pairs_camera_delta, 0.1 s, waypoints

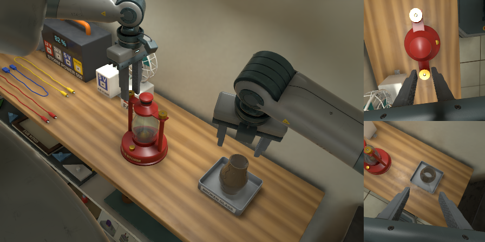R 127 53 711, 2 43 90, 95 28 -16, 72. L -153 -85 962, -10 74 67, -61 49 -63, 35. Camera 793, 11 -74 -67

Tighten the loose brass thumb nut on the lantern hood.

R: position x=+0 y=+0 z=+0 rotation rx=+0.1 ry=-0.4 rz=-0.4 | L: position x=-1 y=+0 z=+0 rotation rx=+2.3 ry=-16.0 rz=-14.6
